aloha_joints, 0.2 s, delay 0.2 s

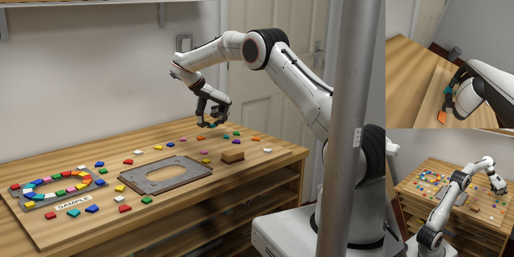R joints -12 52 58 -65 92 79, 785 18 44, 0 0 -100, 12 -99 0, 8, tips 24 45 154, 25 85 156, 9 65 89, -14 60 80, -31 59 73. Torso joints 447. Base. Camera -536 608 550, 88 -34 -33, -36 -93 -1
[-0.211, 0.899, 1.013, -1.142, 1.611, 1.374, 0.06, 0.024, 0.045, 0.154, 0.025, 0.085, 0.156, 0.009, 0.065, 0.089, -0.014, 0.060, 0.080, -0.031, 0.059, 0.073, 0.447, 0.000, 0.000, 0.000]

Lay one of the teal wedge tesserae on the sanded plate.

[-0.338, 0.668, 1.408, -1.110, 1.406, 1.504, 0.00, 0.025, 0.052, 0.152, 0.027, 0.078, 0.154, 0.009, 0.065, 0.089, -0.015, 0.062, 0.079, -0.031, 0.059, 0.072, 0.447, 0.000, 0.000, 0.000]
